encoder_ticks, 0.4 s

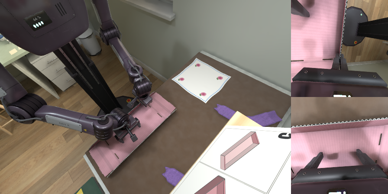R joints 22 10 -46 66 -59 -64 98, 416 -40 27, 0 0 -100, 0 -100 0, 109. L joints -10 -1 -13 90 -5 -95 -71, 327 128 42, -25 0 -97, -97 -1 25, 3. Torso joints 872. Base. Camera 701 -61 736, -46 28 -84, 68 72 -14
2304,2161,1528,2801,1381,1325,3162,109,1934,2033,1903,3070,1987,973,1235,3,872,0,0,2048

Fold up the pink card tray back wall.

2305,2163,1517,2791,1394,1337,3149,110,2076,1967,1979,2863,1983,834,1195,0,871,0,0,2048
